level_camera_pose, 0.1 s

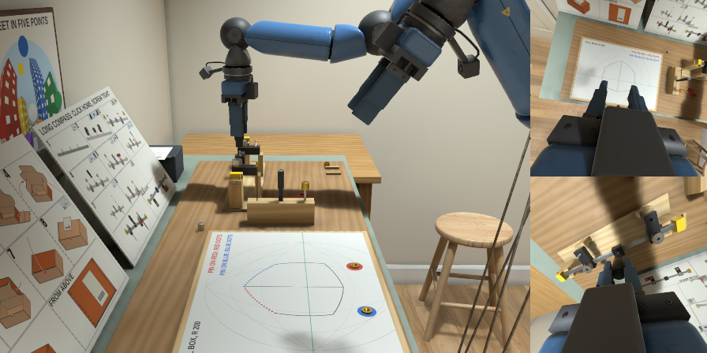R -66 313 1273, 0 100 0, -29 0 -96, 22. L 135 155 750, -59 81 2, 2 0 100, 40. Base. Camera 475, 0 32 95, 100 1 0
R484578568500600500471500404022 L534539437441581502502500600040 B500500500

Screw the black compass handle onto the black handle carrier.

R484579568500600500471500404000
